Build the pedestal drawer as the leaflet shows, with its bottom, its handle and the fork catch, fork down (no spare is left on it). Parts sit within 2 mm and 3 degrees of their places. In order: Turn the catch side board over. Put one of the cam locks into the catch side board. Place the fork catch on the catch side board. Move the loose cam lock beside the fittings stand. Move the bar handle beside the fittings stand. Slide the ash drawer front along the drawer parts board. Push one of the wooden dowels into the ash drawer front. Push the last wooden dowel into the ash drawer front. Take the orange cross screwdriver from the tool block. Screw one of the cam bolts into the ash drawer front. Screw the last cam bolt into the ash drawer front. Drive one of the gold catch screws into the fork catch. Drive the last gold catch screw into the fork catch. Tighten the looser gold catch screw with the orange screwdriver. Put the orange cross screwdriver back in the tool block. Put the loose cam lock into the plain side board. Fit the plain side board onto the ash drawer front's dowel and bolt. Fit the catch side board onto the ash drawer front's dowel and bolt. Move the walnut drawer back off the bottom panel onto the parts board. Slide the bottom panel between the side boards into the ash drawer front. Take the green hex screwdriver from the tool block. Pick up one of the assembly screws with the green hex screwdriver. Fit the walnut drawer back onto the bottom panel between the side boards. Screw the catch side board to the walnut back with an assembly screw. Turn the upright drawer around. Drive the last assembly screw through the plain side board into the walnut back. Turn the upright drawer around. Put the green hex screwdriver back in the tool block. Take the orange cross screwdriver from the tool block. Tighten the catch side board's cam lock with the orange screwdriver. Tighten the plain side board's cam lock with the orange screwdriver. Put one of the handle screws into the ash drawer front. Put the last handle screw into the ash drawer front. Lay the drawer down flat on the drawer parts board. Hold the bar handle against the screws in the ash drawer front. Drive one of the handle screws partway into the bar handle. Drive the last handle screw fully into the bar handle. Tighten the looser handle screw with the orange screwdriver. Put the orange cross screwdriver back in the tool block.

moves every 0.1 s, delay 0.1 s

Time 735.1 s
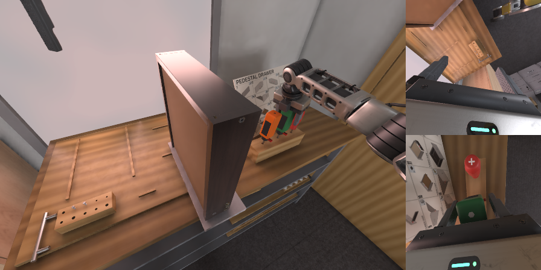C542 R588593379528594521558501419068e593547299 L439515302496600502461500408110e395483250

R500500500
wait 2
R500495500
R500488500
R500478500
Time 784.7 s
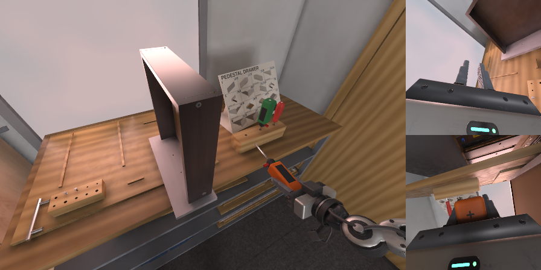C542 R565611321469539586406500466042e629539251 L390553318547508588536589472022e378546199

L497523501496485493500
L496523501493485494500
L496524501491485495500
L496524501490486495500
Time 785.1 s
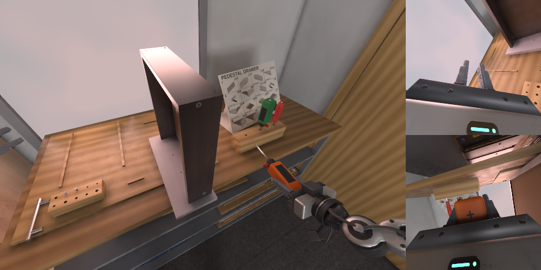C542 R565611321469539586406500466042e629539251 L389562319529510595549584476022e379547195

L497525500490486495500
L497524500490486495500
L496524499488488495500
L497524499486490495500
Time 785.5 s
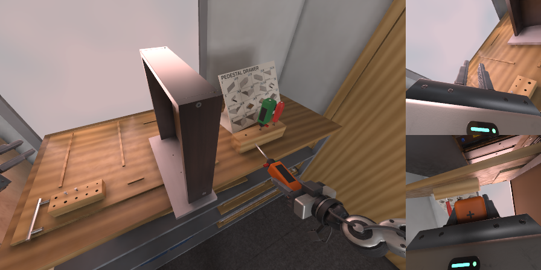C542 R565611321469539586406500466042e629539251 L387573319509523597561576476022e378542196

L499525499485492495500
L499525499484493496500
L499525498483493496500
L499525497483493495500
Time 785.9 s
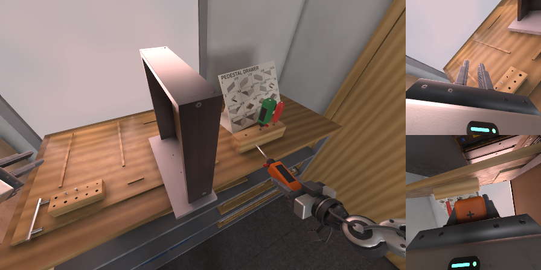C542 R565611321469539586406500466042e629539251 L386583319499544590570565469022e374531204

L499524497483494495500
L500523497483495494500
L501523497483496493500
L501522496483498493500
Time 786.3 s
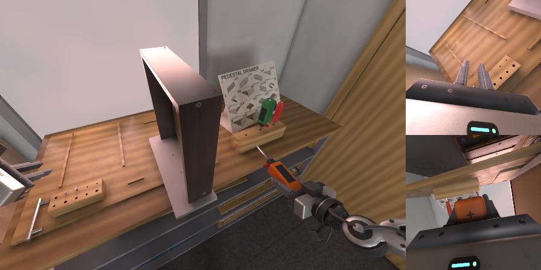C542 R565611321469539586406500466042e629539251 L386595317496568573578548460022e372529214

L502521496484500493500
L502521496484502492500
L502520496483502491500
L502520496483502491500
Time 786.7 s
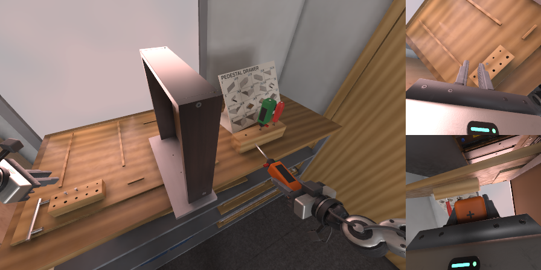C542 R565611321469539586406500466042e629539251 L387604316504582556582530451022e372532219

L502518497485502492500
L502517496486501493500
L502513497489501494500
L502508498492501496500
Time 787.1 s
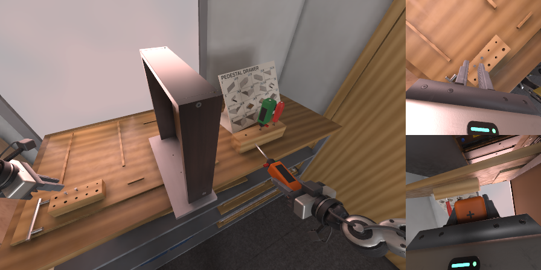C542 R565611321469539586406500466042e629539251 L388613314517593533583505444022e372537229

L500504499
hold
hold
hold
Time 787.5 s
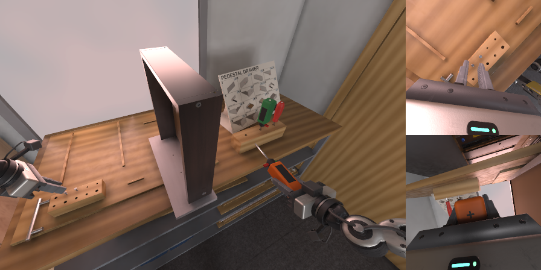C542 R565611321469539586406500466042e629539251 L388614314520594528582500443022e372538231

L500502499
L500505499
L500509500
L500511500
L500511499
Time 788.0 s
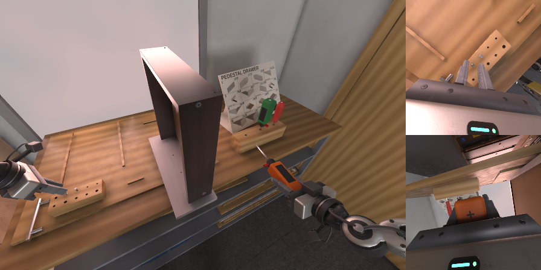C542 R565611321469539586406500466042e629539251 L388617314519594528582500443022e372539231

L500509499
L500506500
L500503500
hold
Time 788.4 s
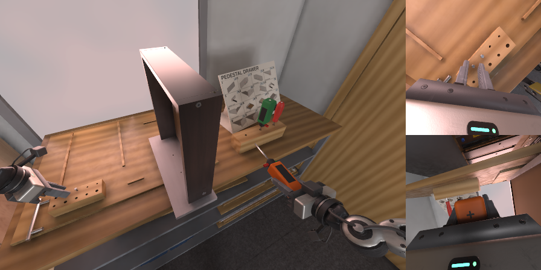C542 R565611321469539586406500466042e629539251 L388620314519594528582500443022e372540232

L500500500500500500478
hold
hold
hold
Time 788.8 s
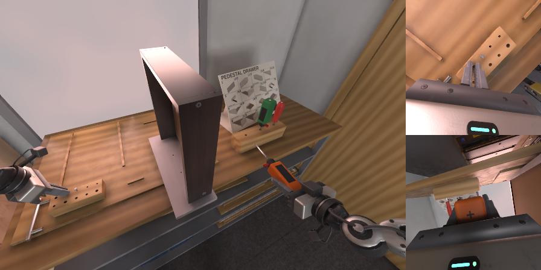C542 R565611321469539586406500466042e629539251 L388620314519594528582500443006e372540232

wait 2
L500498500
L500494500
L500488500
L501483500
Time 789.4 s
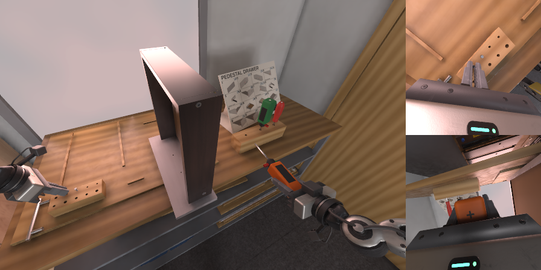C542 R565611321469539586406500466042e629539251 L388619314519594528582500443006e372540232

L505478503
L512477507500501500500
L524484513500503500500
L535493519500504500500
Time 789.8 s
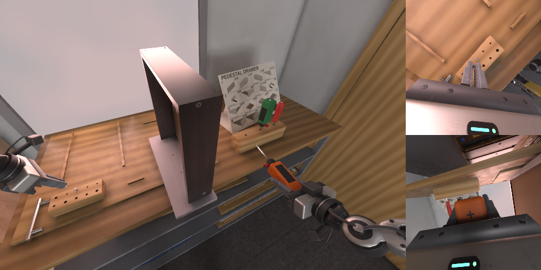C542 R565611321469539586406500466042e629539251 L392609316520594528582500442006e372538231

L541499523500504500500
L544501524501505500500e508509533
L545502524501505501500
L544502525501505501500
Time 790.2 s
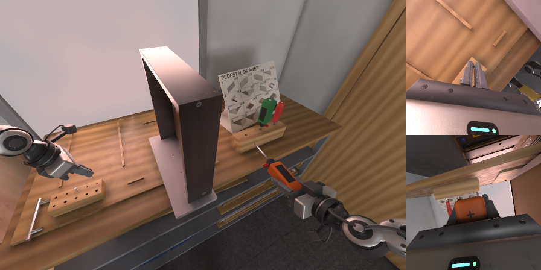C542 R565611321469539586406500466042e629539251 L410609326521594527577501437006e375542243

L544503525501505500500
L544502525501505500500
L544502525501505500500
L545501525501504500500
